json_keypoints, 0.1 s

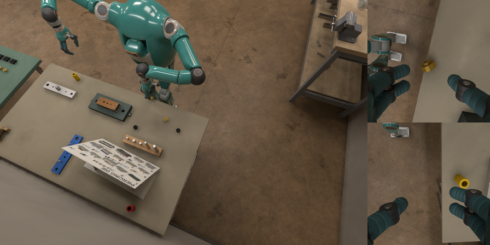R 294 -372 1068, 1 0 -100, 100 0 1, 53, tips 0 -36 145, 12 34 146, -12 34 146. L 348 183 925, 0 1 -100, 99 17 0, 48, tips 0 33 146, 12 -32 146, -12 -32 147. Base. Camera 879 661 1983, -36 -17 -92, -38 93 -2
{"right": {"points": [293.2, -371.6, 1188.1, 257.9, -371.9, 1067.8, 330.9, -372.0, 1068.5], "thumb": [0.0, -35.8, 144.8], "index": [11.5, 34.4, 146.3], "middle": [-11.5, 34.4, 146.2]}, "left": {"points": [348.4, 182.7, 1045.5, 382.1, 189.3, 925.5, 314.9, 177.7, 925.4], "thumb": [0.0, 33.3, 145.7], "index": [11.5, -31.8, 146.5], "middle": [-11.5, -32.2, 146.7]}, "base": [0.0, 0.0, 0.000]}

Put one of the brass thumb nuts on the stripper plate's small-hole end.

{"right": {"points": [292.6, -371.7, 1188.3, 257.3, -372.0, 1067.9, 330.5, -372.1, 1068.7], "thumb": [0.0, -35.7, 144.7], "index": [11.5, 35.5, 146.3], "middle": [-11.5, 35.5, 146.2]}, "left": {"points": [348.1, 182.5, 1045.7, 381.2, 186.0, 925.8, 315.2, 180.5, 925.7], "thumb": [0.0, 31.3, 145.7], "index": [11.5, -30.8, 146.5], "middle": [-11.5, -30.2, 146.7]}}
